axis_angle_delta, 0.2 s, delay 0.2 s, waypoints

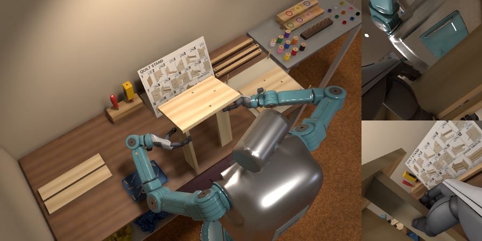R 421 -111 1094, -1 100 0, 92 1 -39, 12, tips 13 34 124, 24 59 125, 5 61 126. L 417 124 1094, 1 -100 0, 93 1 -37, 84, tips 12 1 124, 23 -97 126, 6 -98 126. Base. Camera -171 504 2397, 43 -27 -86, -56 -83 -2

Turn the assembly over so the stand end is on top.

right position: 0.0 0.0 0.5; rotation: 0.03 -1.00 0.05 10.0; gripper: 0.0; thumb: 0.1 3.0 -1.4; index: -0.4 -1.8 -0.8; middle: -0.1 -1.2 -0.6
left position: -0.1 0.0 0.4; rotation: 0.03 -1.00 0.00 9.4; gripper: 7.0; thumb: 0.2 -4.8 -0.6; index: -0.3 3.0 0.0; middle: -0.1 1.6 -0.1
base: 0.0 0.0 0.0
